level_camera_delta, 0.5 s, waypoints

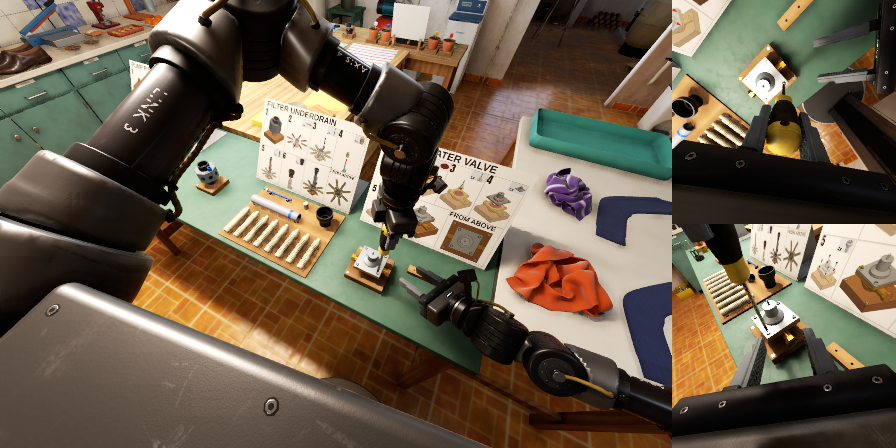R 189 574 282, -50 43 75, 83 0 55, 46. L 117 467 327, 0 100 0, 11 -1 -99, 33. Base. Camera 706, 0 79 62, 100 0 0

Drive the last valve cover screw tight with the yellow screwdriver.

R500500500 L498500501500362500468 B500500500
